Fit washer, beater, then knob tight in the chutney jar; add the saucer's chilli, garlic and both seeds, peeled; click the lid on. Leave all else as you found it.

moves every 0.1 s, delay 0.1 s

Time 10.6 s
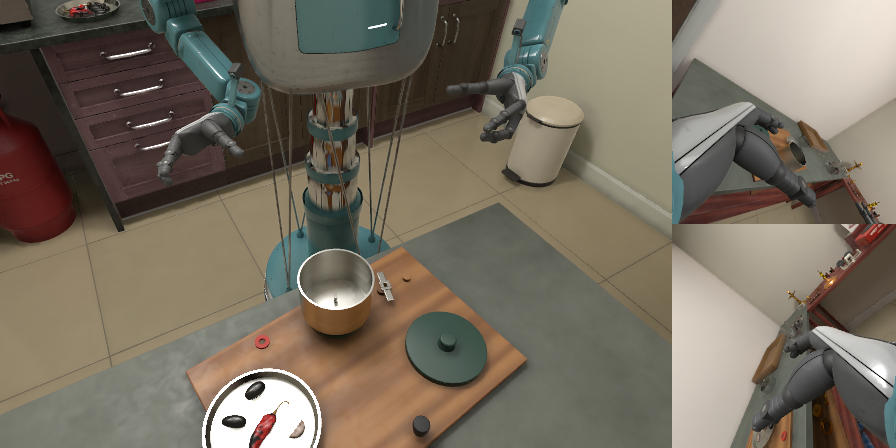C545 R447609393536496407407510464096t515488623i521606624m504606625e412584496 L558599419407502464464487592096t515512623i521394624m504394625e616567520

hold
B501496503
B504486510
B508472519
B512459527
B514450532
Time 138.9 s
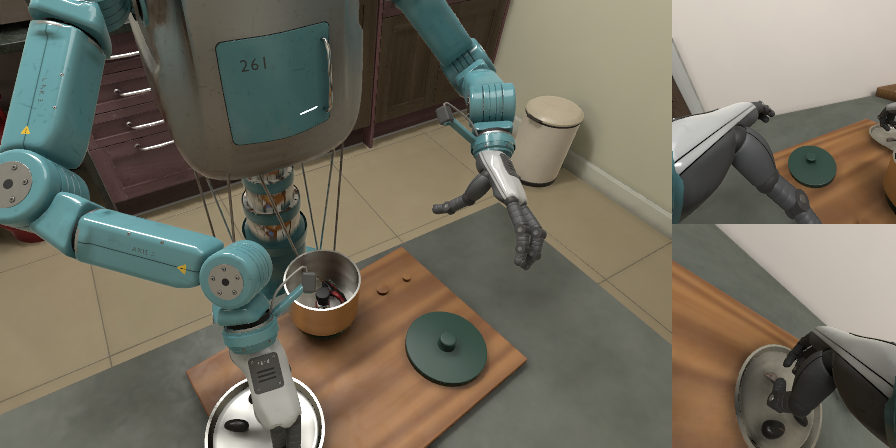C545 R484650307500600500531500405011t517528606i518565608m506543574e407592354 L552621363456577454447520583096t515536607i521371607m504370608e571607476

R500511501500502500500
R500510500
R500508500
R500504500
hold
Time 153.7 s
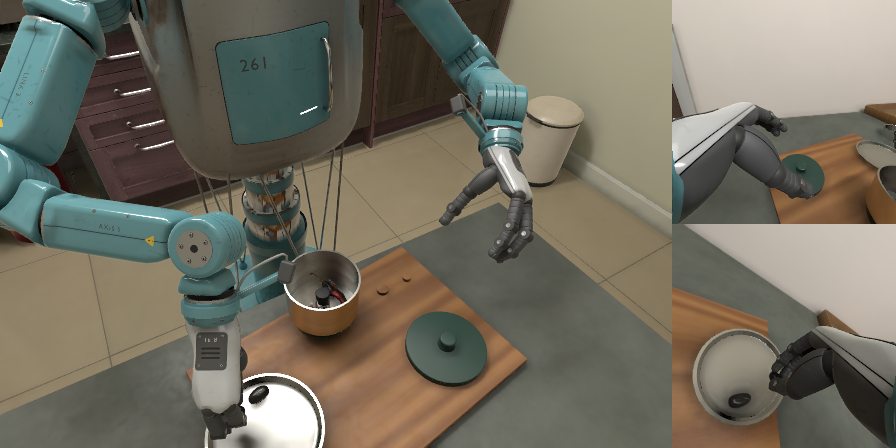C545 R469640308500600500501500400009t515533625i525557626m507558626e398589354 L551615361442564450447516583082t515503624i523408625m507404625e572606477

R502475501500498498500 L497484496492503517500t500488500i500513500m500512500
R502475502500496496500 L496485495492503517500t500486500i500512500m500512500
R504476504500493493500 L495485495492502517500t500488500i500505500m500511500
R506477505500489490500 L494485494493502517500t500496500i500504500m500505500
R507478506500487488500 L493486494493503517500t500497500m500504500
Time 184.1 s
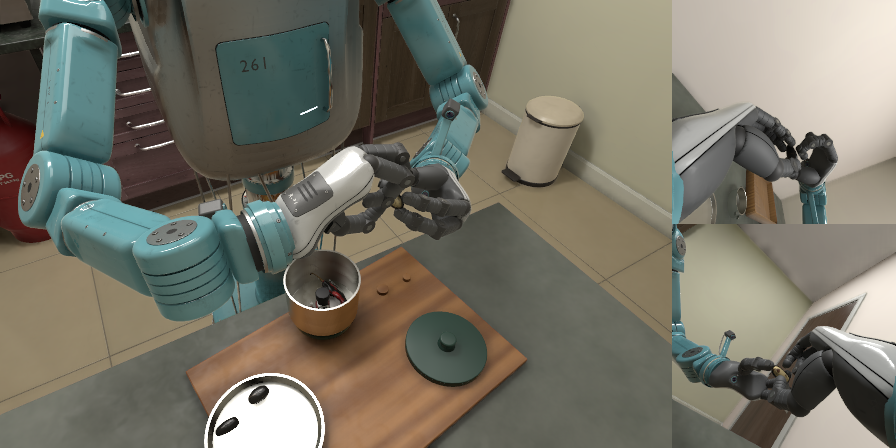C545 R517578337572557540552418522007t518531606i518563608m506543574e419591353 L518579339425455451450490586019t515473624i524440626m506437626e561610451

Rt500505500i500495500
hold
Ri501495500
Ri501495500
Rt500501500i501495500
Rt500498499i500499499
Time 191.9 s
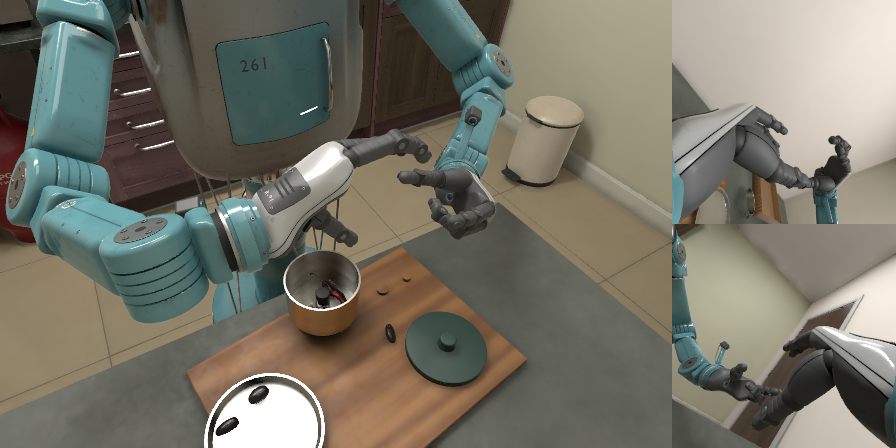C545 R512575335572557540552418522096t515488623i524606624m507606625e416590352 L528584345425455451450490586054t515499626i520404627m506457591e573602456

Lm500500493
hold
Rt500509501i500496501m500496500 Lt500493501i500503501
Rt500514501i500491501m500491500 Lt500487501i500508501
Rt500516501i500486501m500488500 Lt500486499i500513501
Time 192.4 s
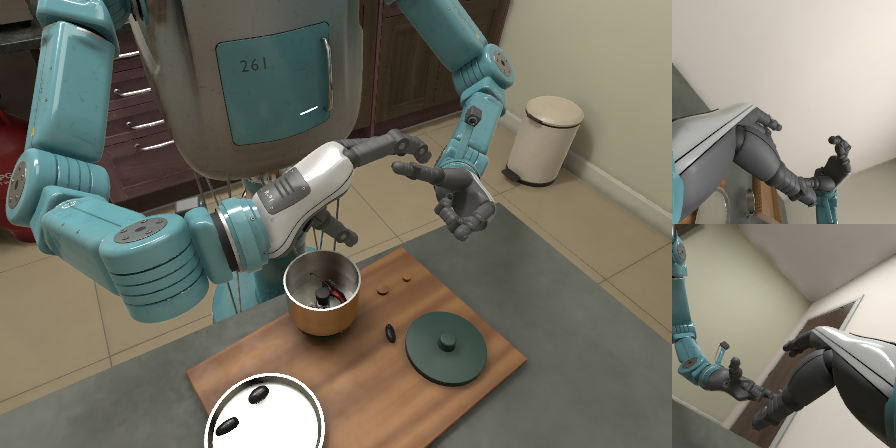C545 R512575335572557540552418522096t515490623i524605625m507605625e416590352 L528584345425455451450490586069t516510624i515396624m506456575e573602456

Rt500513500i500488500m500488500 Lt500488495i500510500
Rt500513500i500489500m500488500 Lt499489488i500506498
Rt500514500i500489500m500488500 Lt500488484i500507490
Rt500515500i500488500m500488500 Lt500490487i500511482
Rt500512500i500488500m500488500 Li501510484
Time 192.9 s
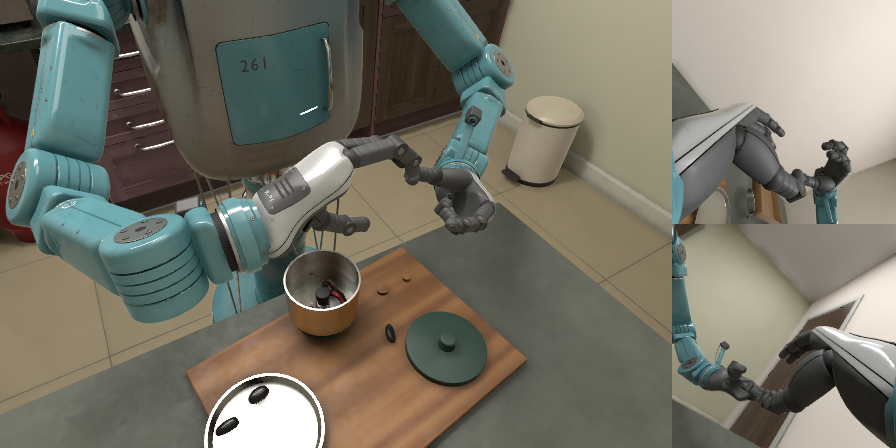C545 R512575335572557540552418522059t515512624i524586626m506587625e416590352 L528584345425455451450490586038t516488614i515413624m506456575e573602456

Rt500509500i500488500m500488500 Li501509491
Rt500508500i500488500m500488500 Lt501495499i501503497
Rt500501500i500495500m500495500 Li500504500
Rt500506499i499496499m500496499 Lt500498500i500502500m500500499
Rt500501500i500496500m500497500 Lt500502500i500501500
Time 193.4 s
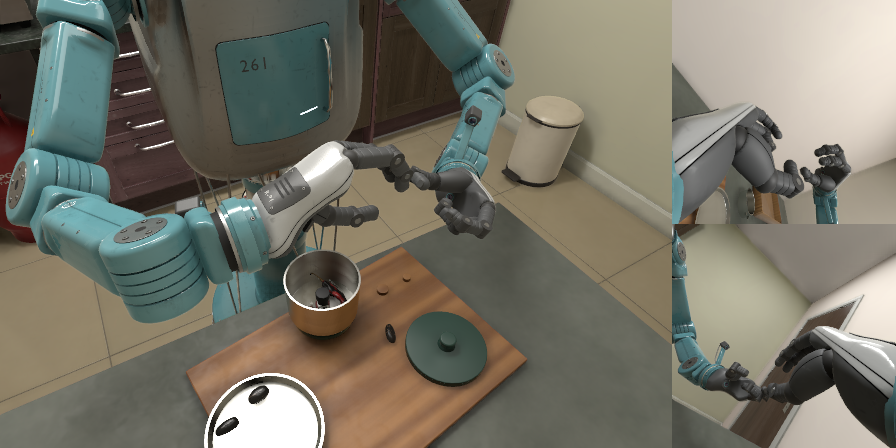C545 R512575335572557540552418522027t515526624i524568626m506569625e416590352 L528584345425455451450490586023t516480606i516425607m506456575e573602456

Rt500503499i500497499m500498499 Lt500501500i500501499
Rt501511497i500493498m500494498 Lt500495499i501507498m500500498
Rt500501500i500499500m500497500 Lt500498500i500502500m500500501
Rt500503499i500499500m500498500 Lt500497500i500503500m501500500
Rt499494502i500504502m500502502 Lt501501500i500498501m500500501
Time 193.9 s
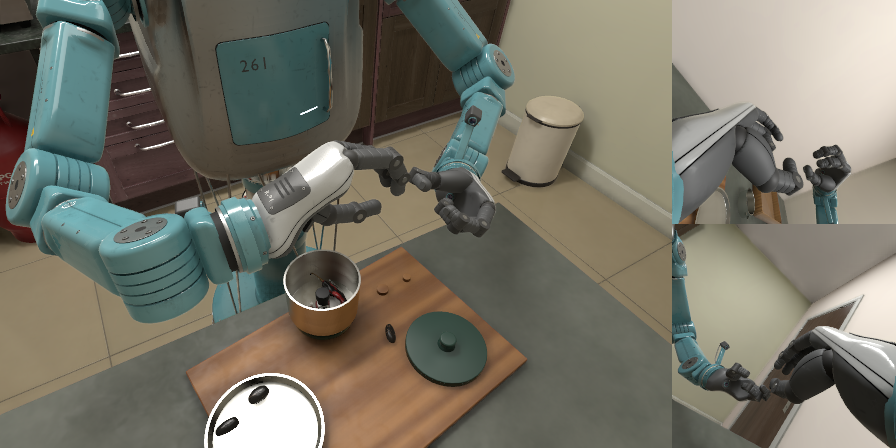C545 R512575335572557540552418522014t516534623i524562624m506564624e416590352 L528584345425455451450490586018t516477606i517431607m506456573e573602456

Rt500501500i499500500m500499500
Rt500496501i500501500m500501500 Lt500501500
Rt500498501m500499500
Rt500498501
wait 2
R499503500499500501500
R499509500498501504500
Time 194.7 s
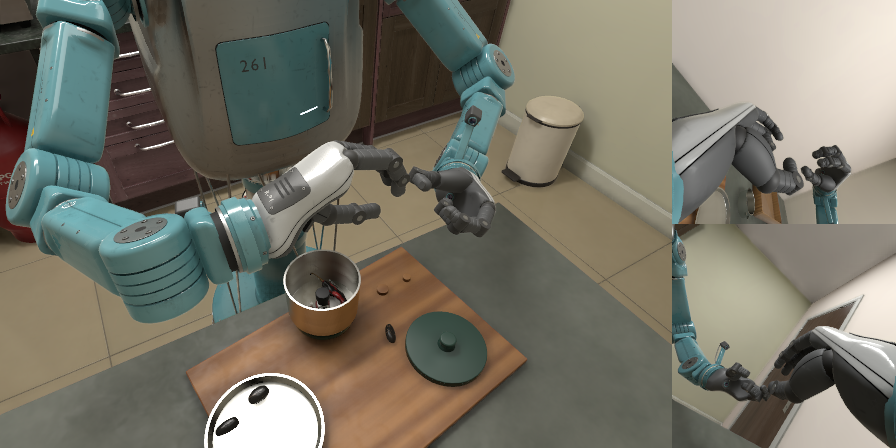C545 R512576335572557540553418523020t515529625i524565625m506564625e416590352 L528584345425455451450490586020t517478606i517429607m506456574e573602456

R499517501496503508500
R499524502493504512500
R499529503492505515500
R500531503492506516500
R502532502492506516500e490493496
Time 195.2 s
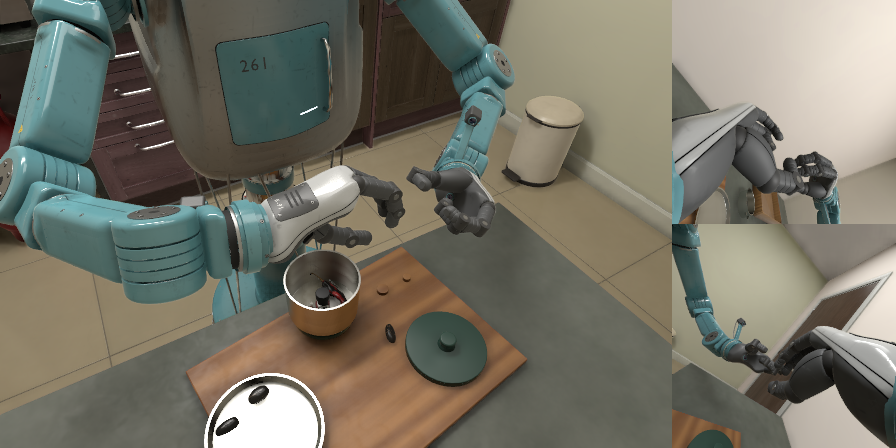C545 R511588336561574528569433526020t515529625i524565625m506564625e412589352 L528584345425455451450490586020t517478606i517429607m506456574e573602456

R504531503493505515500e495492496
R506531503493505515500
R507531504494505516500
R509531505494505516500
R512530506495505515500
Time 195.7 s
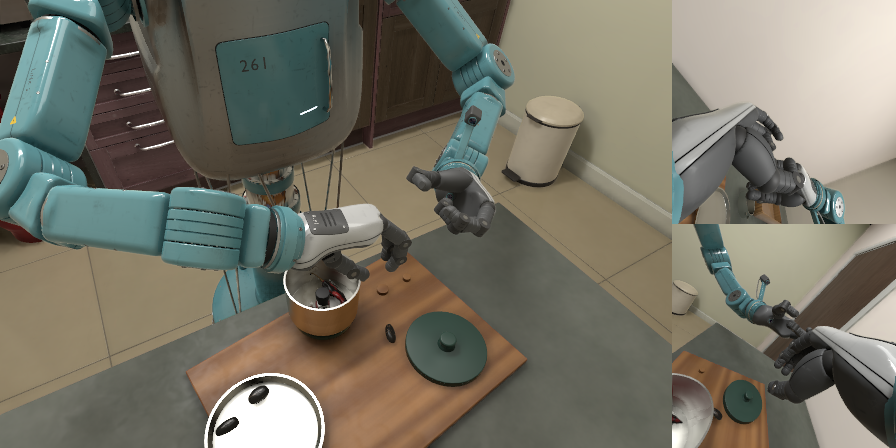C545 R513606337538592513588460525020t515529625i524565625m506564625e410586350 L528584345425455451450491586020t517478606i517429607m506456574e573602456

R514530506496505514500
R515531506496506515500
R516532506496506515500
R516533506496505515500
R514534505496505513500
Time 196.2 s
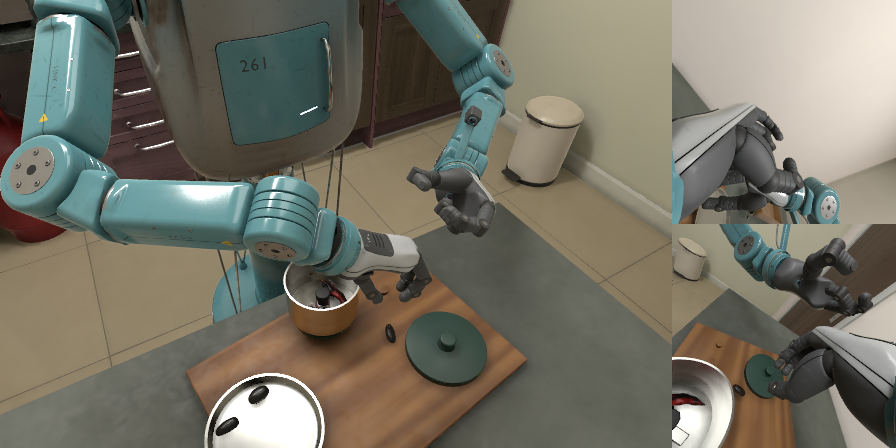C545 R520624340512599503598488518020t515529625i524565625m506564625e421584349 L528584345425455451450490586020t517478606i517429607m506456574e573602456

R509534504497503509500
R505532502499502504500
R502527501500501501500
R500519500
R500509500
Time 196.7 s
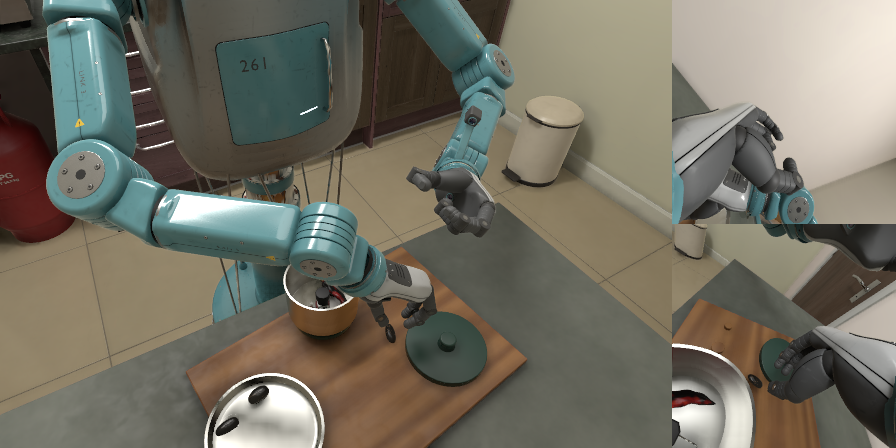C545 R523640341500600500599500514020t515529625i524565625m506564625e431588353 L528585345425455451450490586020t517478606i517429607m506456574e573602456

R500503500
hold
hold
R498491499500501500500t500502500i500498500m500499500e496493495
R495482498500503500500t500505499i500499500
R490474495500505500500t500501500
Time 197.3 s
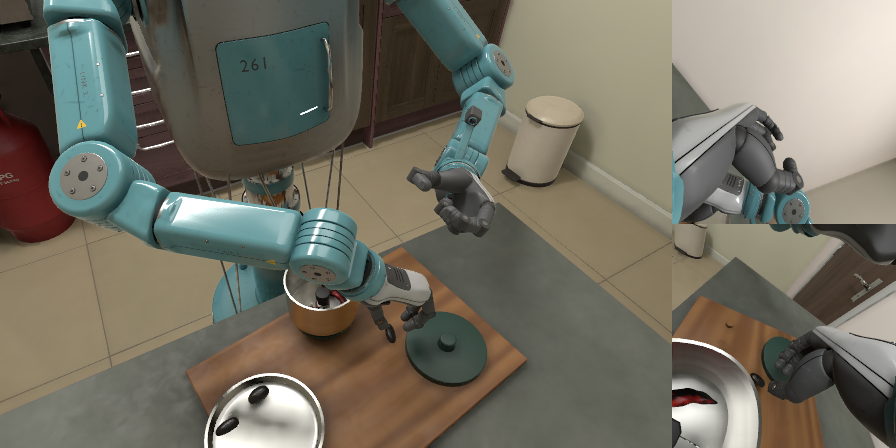C545 R523640341500600500599500513019t515530625i524564625m506564625e430588353 L528585345425455451450490586020t517478606i517429607m506456574e573602456

R485470493500508500500i500499500
R481472491500511500500
R477478489500513500500
R474485486500515500500
R471491485500517500500
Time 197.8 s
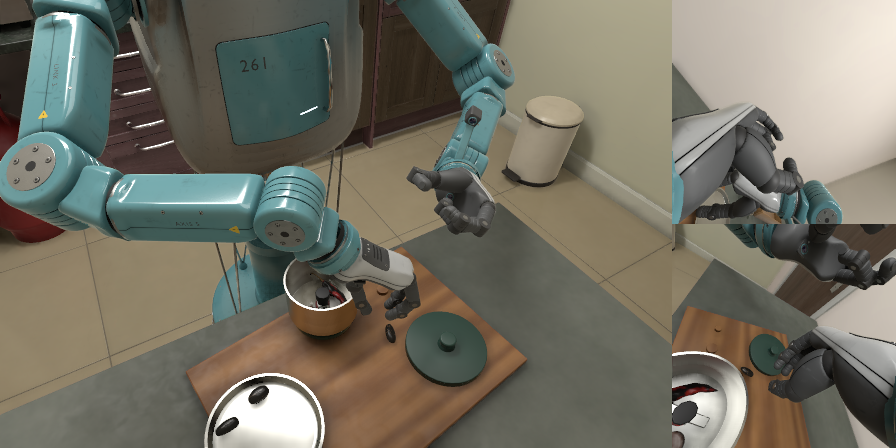C545 R514627337500600500600500496017t515531624i524563625m506563625e419583348 L528584345425455451450491586020t517478606i517429607m506456574e573602456

R469496485500518501500
R467501485501518501500
R468504484501518500500
R468507484500518500500
R469510485500517500500
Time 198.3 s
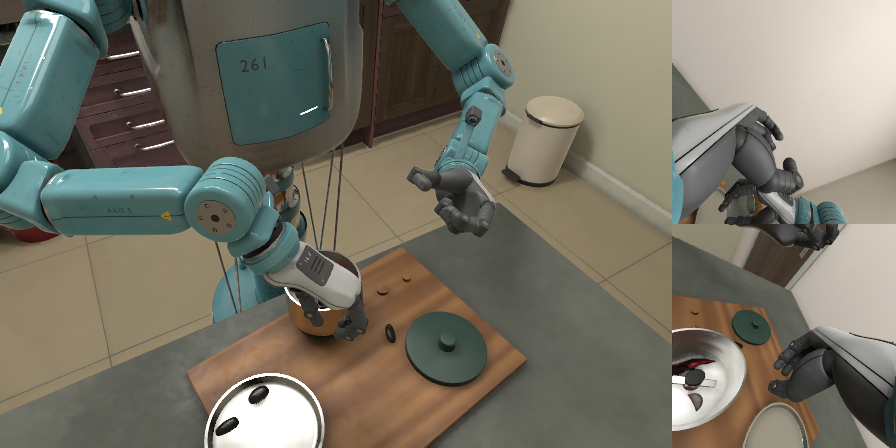C545 R497625328500600500593500464017t515531624i524563625m506563625e403582349 L528584345425455451450491586020t517478606i517429607m506456574e573602456

R470512486500517500500
R471515486500517500500e479501506
R472517486500517501500
R472519486500516501500
R474520487500515500500
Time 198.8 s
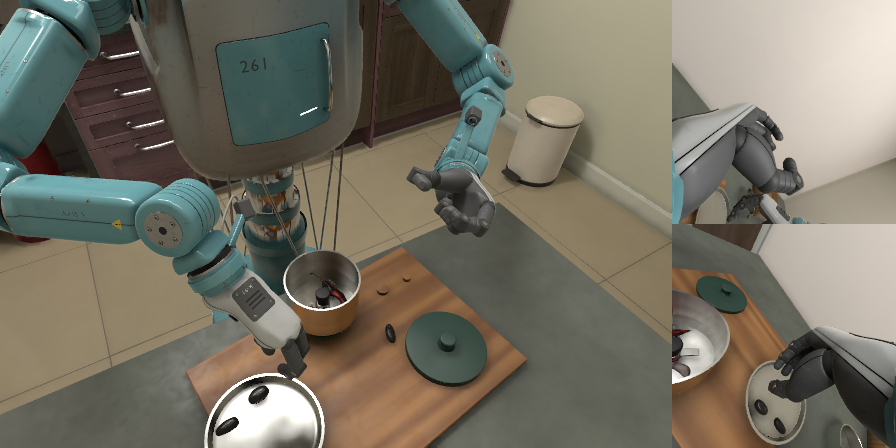C545 R481632320500600500577500436017t515531624i524563625m506563625e391584353 L528585345425455451450490586020t517478606i517429607m506456574e573602456

R482518491500510500500
R491514495499505500500
R497508499
R500503500
hold
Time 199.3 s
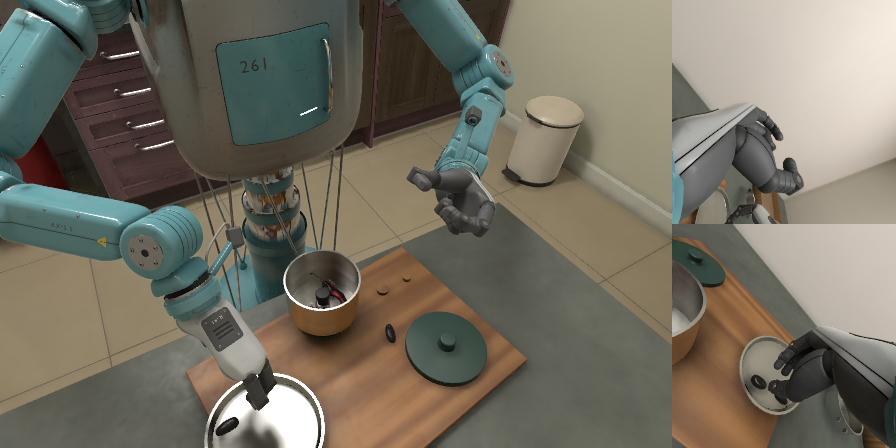C545 R473640316500600500565500424017t515531624i524563625m506563625e387586356 L528585345425455451450490586020t517478606i517429607m506456574e573602456

hold
hold
Lt501502504i499496506m500500504
Lt501510514i500485515m499499521
Lt501522517i501473516m499478542
Lt500529512i507474510m500445545
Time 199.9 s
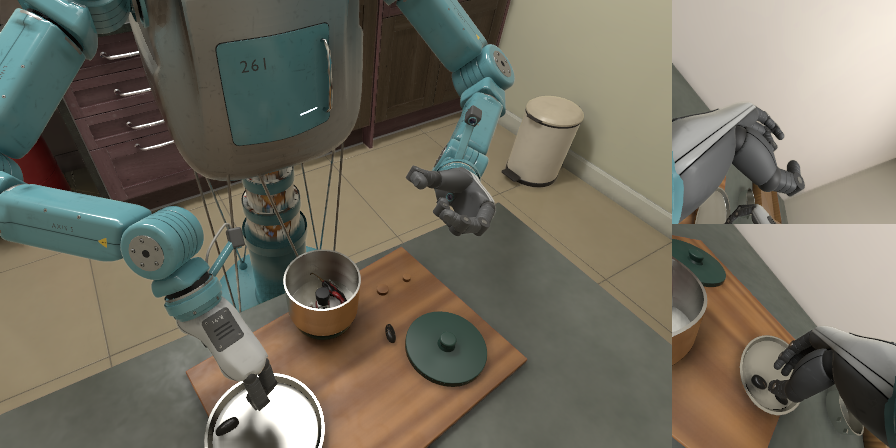C545 R473640316500600500566500424017t515531624i524563625m506563625e387586356 L528584345425455451450490586030t518484616i516419619m505457587e573602456

Lt500524504i505482502m501446529
Lt499514500i504495500m501463509
Lt498505499i503497499m501481500
Lt498502499
hold
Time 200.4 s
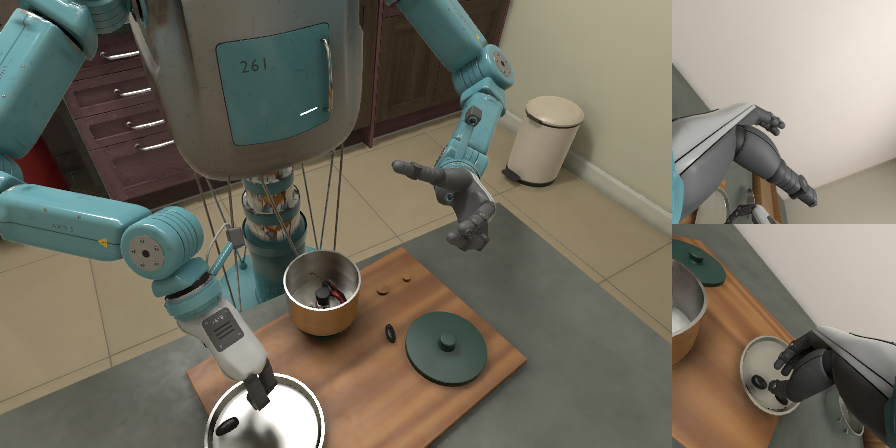C545 R473640316500600500566500424017t515531624i524563625m506563625e387586356 L528584345425455451450490586096t516512623i523396625m506397626e573602456

Lt499500500i500499500
hold
R500501500 Lt500494502i500506502m500502500
R502506502 Lt500489502i500512502m500508500
R504513505 Lt500486501i500512501m500512500
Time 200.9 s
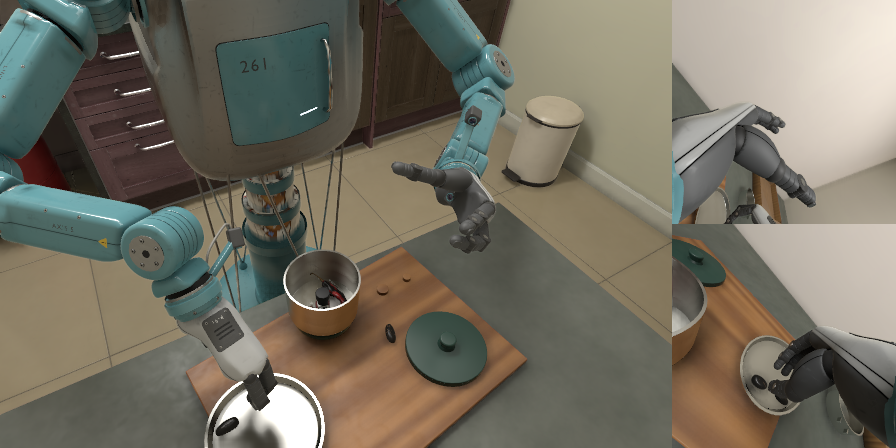C545 R473640316500600500566500424017t515531624i524563625m506563625e387586356 L528584345425455451450490586096t515510624i524397625m506395625e573602456

R504519506500499500500 Li500510500m500512500
R504521505 Lt500493500i500509499m500512500
R503518503 Li500510500m500512500
R501513501 Lt500498498i500510500m500512500
R500507500 Lt500493499i500511500m500512500
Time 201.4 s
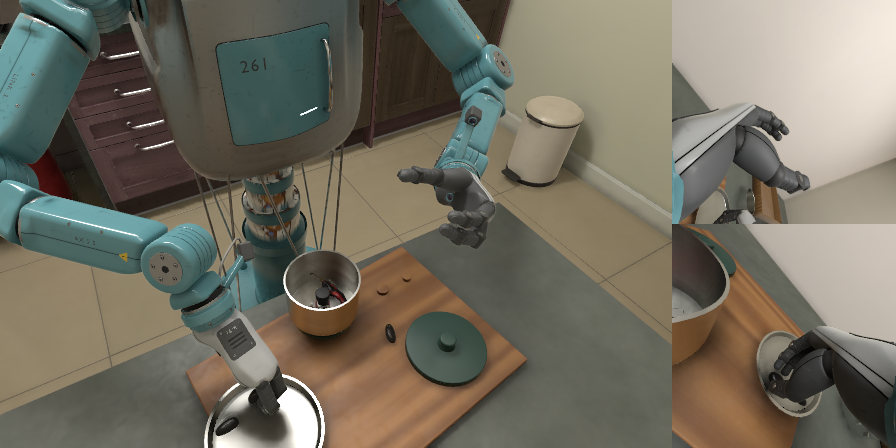C545 R475650319500600500566500425017t515531624i524563625m506563625e389591358 L528584345425455451450490586066t515496625i524415626m506414626e573602456

Lt500490500i500504500m500505500
Lt500489500i500505500m500505500
Rt500502500m500498500 Lt500498500
Rt500505500i500497500m500495500 Lt500498499i500505499m500505499
Lt500498500i500501500m500501500
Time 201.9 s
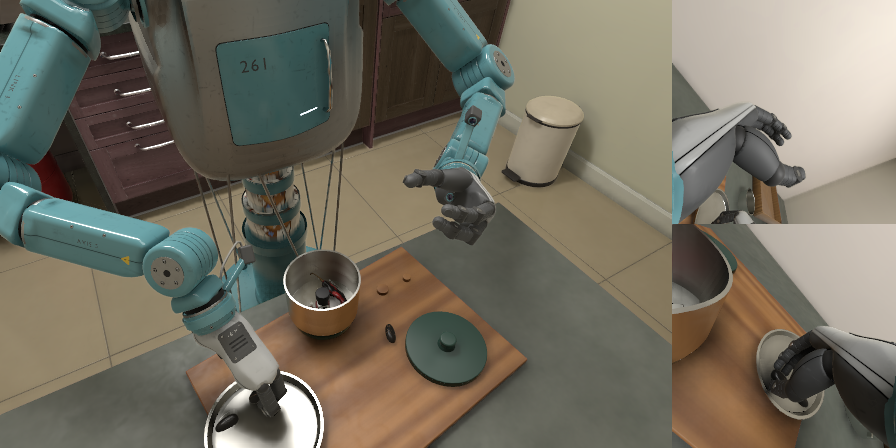C545 R475651319500600500566500425016t515532625i524562625m506562625e389591358 L528584345425455451450490586046t515486625i524424626m506424626e573602456

Rt500500499i500496501m500501500 Lt500498500i500501500m500501500
Rt500504499i500501500m500498499 Lt500495500i500502500m500502500
Rt500508498i500499499m500497498 Lt500499500i500499500m500499500
Rm500496499 Lt500498500
Rt500506498 Li500498500
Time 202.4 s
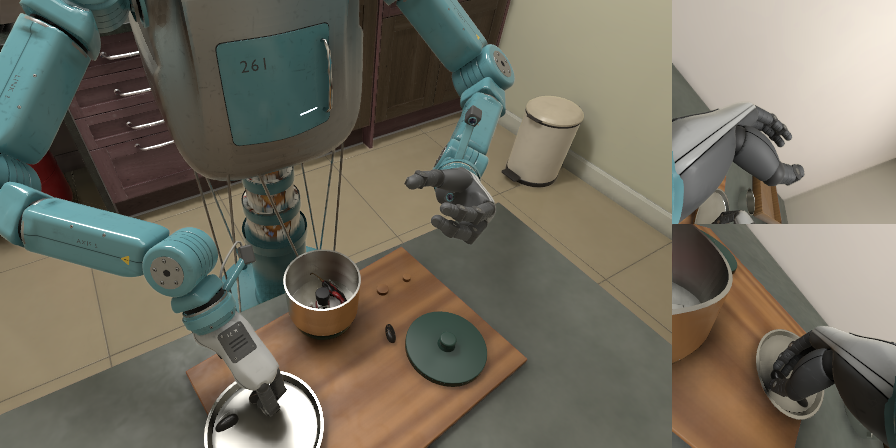C545 R475651319500600500566500425013t515533625i524561625m507561625e389591358 L528584345425455451450490586041t515482624i524426625m506426625e573602456

hold
hold
R500499500t500505499
R500496500
R500489500
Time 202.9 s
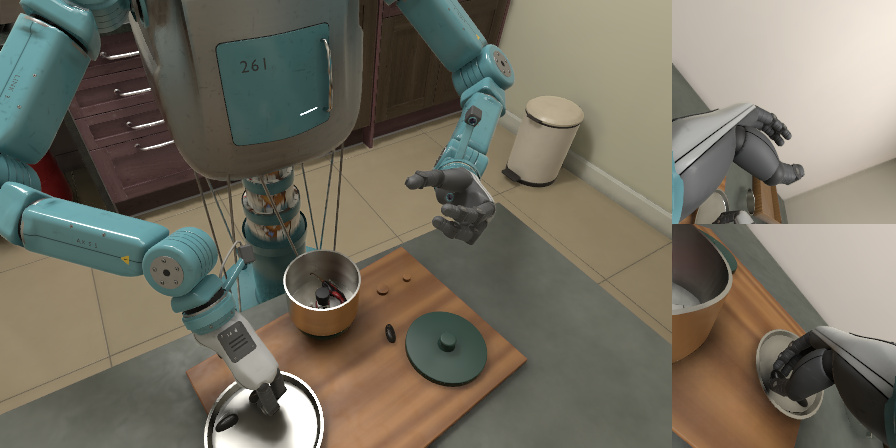C545 R475651319500600500566500425013t515533624i524561625m507561626e389591358 L528584345425455451450490586042t515482624i524425625m506424625e573602456

R500481500
R501475500500499499500
R501471500501498498500
R503469502501496495500e492484495
R505469503502494491500
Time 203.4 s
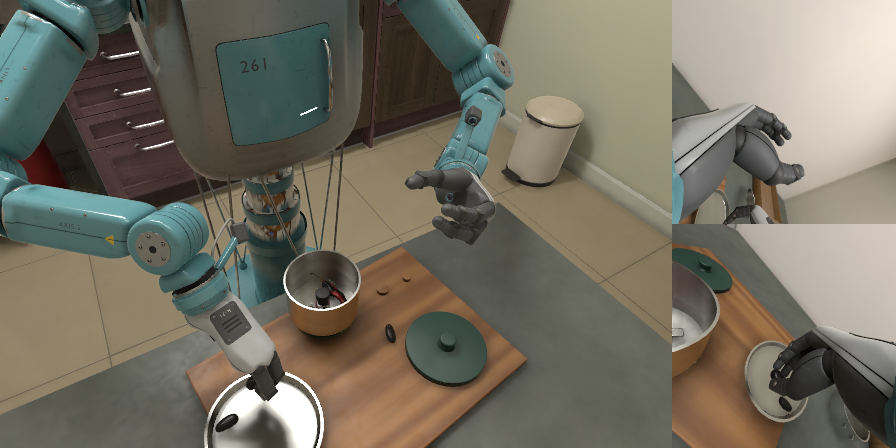C545 R475638319503600500568498427013t515533625i524561625m507561626e387587356 L528584345425455451450490586042t515482624i524425625m506424625e573602456

R506470504502492488500
R507472504502490486500
R508474504503489486500
R509476504503489486500
R508476504503490486500
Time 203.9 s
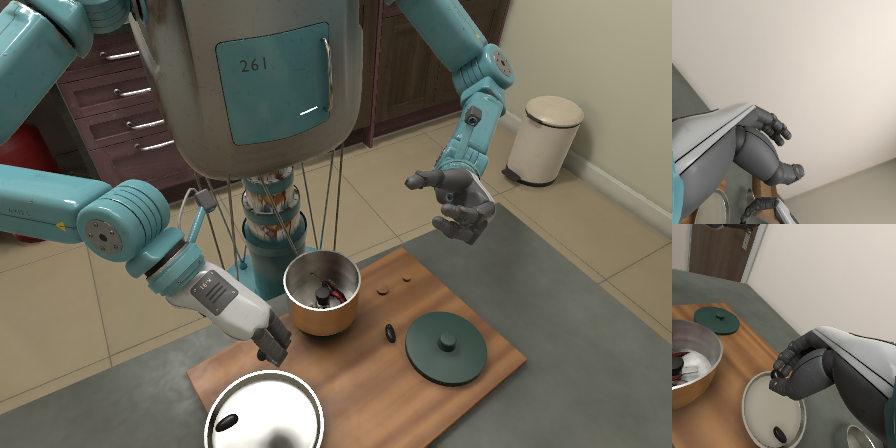C545 R480623321525597507578484439013t515533625i524561625m507561626e381580356 L528584345425455451450491586042t515482624i524425625m506424625e573602456

R508477504503490485500
R508477504502490485500
R508477504502490485500
R509476504502489486500
R511477505502489486500
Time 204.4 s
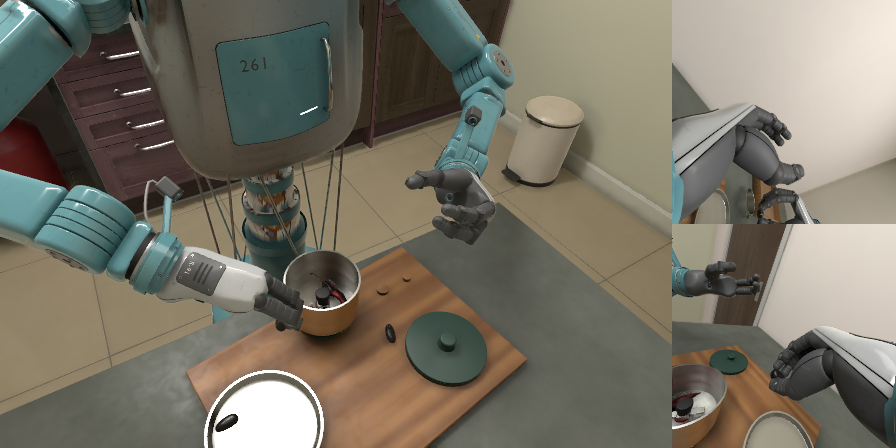C545 R485610324548586517581464453013t515533625i524561625m507561626e378578357 L528584345425455451450491586042t515482624i524425625m506424625e573602456

R512477506501489485500
R512478506500488485500
R512479505499489486500
R512480506498489487500
R512482507497490487500
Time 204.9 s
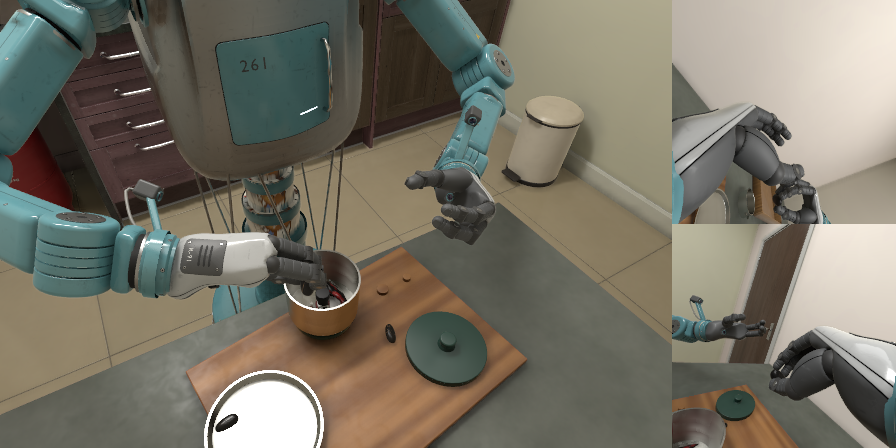C545 R492597327564571529577443470013t515533625i524561625m507561626e383585357 L528584345425455451450490586042t515482624i524425625m506424625e573602456

R513483507497490488500
R514484507496491489500
R514485506495491489500e521508497
R514487507494491489500
R515487507493492490500
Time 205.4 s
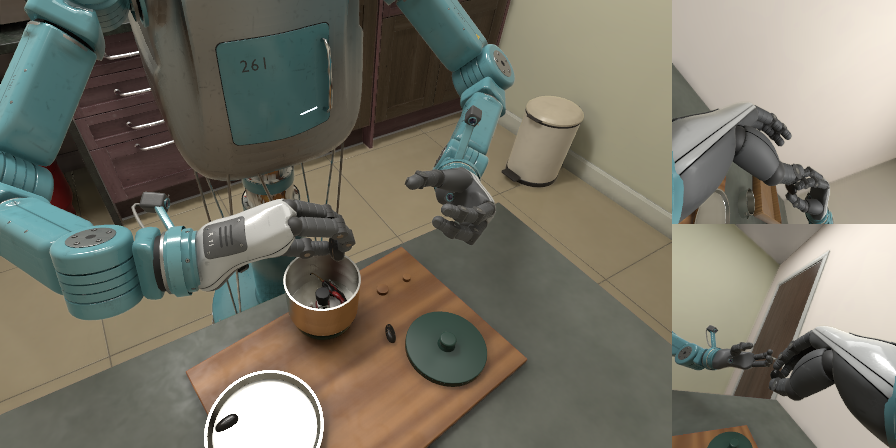C545 R500587331572559537566426488013t515533625i524561625m507561626e394592357 L528585345425455451450490586042t515482624i524425625m506424625e573602456

R517487508492492490500
R518487509491491489500
R518487509491491489500 L496498499498501499500
R518487509491491489500 L492495497495502497500
R516489508492492490500 L490494496494502497500
